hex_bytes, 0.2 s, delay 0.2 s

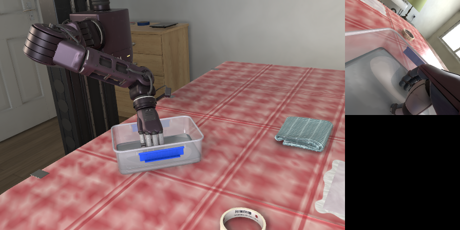R -69 442 810, 0 100 0, 26 0 -96, 36, tips 13 15 105, 18 63 105, 3 64 106, -11 64 102, -23 66 92. Camera 462, -2 39 92, 100 6 0

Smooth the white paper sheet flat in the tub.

8008008008008008008DE800800800800800800800800800800800800800800800
